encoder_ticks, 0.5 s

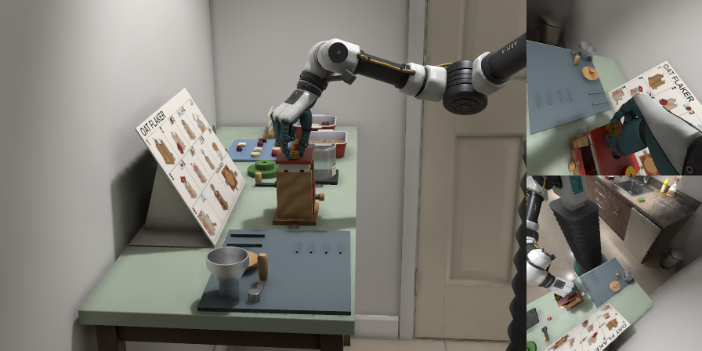R joints 20 50 89 67 -77 -27, 494 -465 169, 0 0 -100, 89 46 0, 9, tips 14 30 124, 16 63 125, 7 44 70, -10 40 62, -21 39 55. Torso joints 444. Base. Camera 728 986 609, -10 -94 -32, -99 12 -4
2280,2621,3065,2808,1172,1743,9,14,30,124,16,63,125,7,44,70,-10,40,62,-21,39,55,444,0,0,2048

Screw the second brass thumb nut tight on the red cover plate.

2208,2610,3162,2616,1228,2069,0,17,43,121,17,53,122,7,44,65,-10,41,57,-21,41,52,444,0,0,2048
